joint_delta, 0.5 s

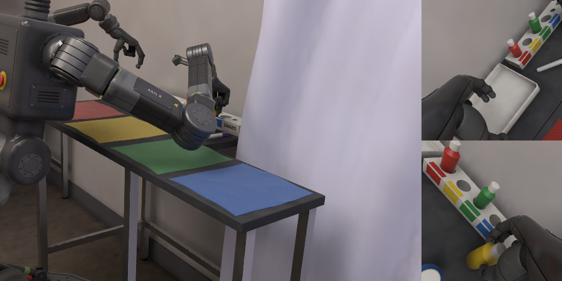R joints 64 32 -41 104 43 -91 31, 568 -144 69, 0 0 -100, 97 26 0, 33, tips 15 23 125, 24 70 126, 6 70 126, -10 40 66, -21 39 60. L joints 100 67 -73 113 82 -73 27, 503 264 171, 0 -1 -100, -94 35 0, 62, tips 15 -8 124, 23 -85 126, 6 -86 125, -10 -40 66, -22 -39 59. Torso joints 193. Base. Camera -506 -1336 445, 65 71 -28, 75 -66 7

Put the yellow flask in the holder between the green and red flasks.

R500500500500500500500481t503531489i498481495m499483494r500500495l501501495 L500500500500500500500499t500500500i500500500r500499500l501500499 B500500500
